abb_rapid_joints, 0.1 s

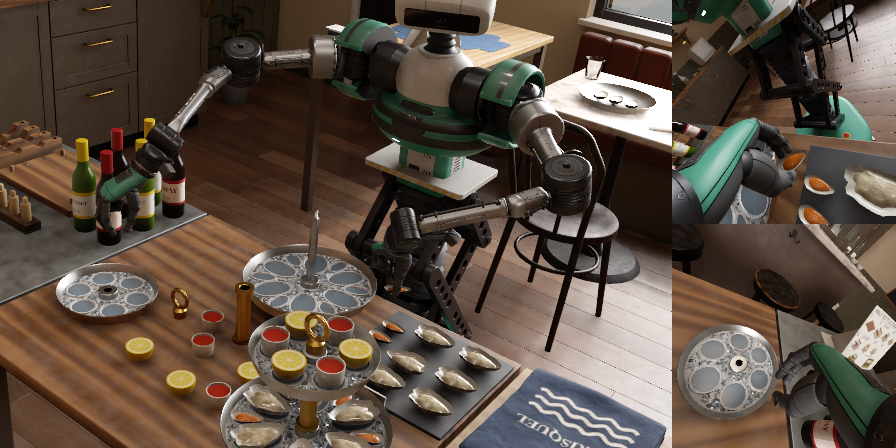R joints 91 44 -107 63 -117 52 -116, 659 -370 137, -1 0 -100, 87 -50 -1, 16, tips 15 31 124, 24 62 125, 7 62 125, -10 40 66, -21 39 60. L joints 79 52 -96 98 117 -79 -101, 364 168 104, 0 1 -100, 76 65 0, 23, tips 15 -27 125, 24 -65 126, 7 -65 125, -10 -41 61, -21 -39 56. Torso joints 323. Base. Camera 1738 945 1061, -73 -50 -46, -60 79 9
T_ROB_R: MoveAbsJ [90.6,43.7,-106.9,62.9,-117.1,52.1,-115.6], vmax, fine, tool0;
T_ROB_R: g_MoveTo 16.0;
T_ROB_R: Set_thumb [14.8,31.4,124.4];
T_ROB_R: Set_index [23.6,62.4,125.3];
T_ROB_R: Set_middle [6.8,62.4,125.4];
T_ROB_R: Set_ring [-9.6,39.8,65.8];
T_ROB_R: Set_little [-21.1,38.9,59.7];
T_ROB_L: MoveAbsJ [79.0,52.4,-96.2,97.7,116.6,-79.0,-100.9], vmax, fine, tool0;
T_ROB_L: g_MoveTo 23.5;
T_ROB_L: Set_thumb [14.7,-26.6,124.5];
T_ROB_L: Set_index [24.1,-65.1,125.9];
T_ROB_L: Set_middle [6.6,-65.1,125.3];
T_ROB_L: Set_ring [-9.6,-40.6,61.3];
T_ROB_L: Set_little [-20.9,-39.5,55.8];
Set_torso [323.2];
Set_base [0.0,0.0,0.0];

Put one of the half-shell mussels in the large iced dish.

T_ROB_R: MoveAbsJ [90.7,43.8,-106.9,63.0,-117.1,52.2,-115.6], vmax, fine, tool0;
T_ROB_R: g_MoveTo 16.2;
T_ROB_R: Set_thumb [15.1,31.4,124.4];
T_ROB_R: Set_index [24.5,62.5,125.2];
T_ROB_R: Set_middle [6.8,62.1,125.4];
T_ROB_R: Set_ring [-9.7,40.0,65.5];
T_ROB_R: Set_little [-21.3,39.4,59.3];
T_ROB_L: MoveAbsJ [79.4,55.0,-95.0,99.3,117.8,-72.0,-89.7], vmax, fine, tool0;
T_ROB_L: g_MoveTo 8.5;
T_ROB_L: Set_thumb [15.4,-32.5,123.6];
T_ROB_L: Set_index [23.7,-62.3,125.4];
T_ROB_L: Set_middle [6.4,-63.4,125.0];
T_ROB_L: Set_ring [-9.7,-40.8,61.1];
T_ROB_L: Set_little [-20.5,-39.5,55.8];
Set_base [0.0,-0.1,0.0];
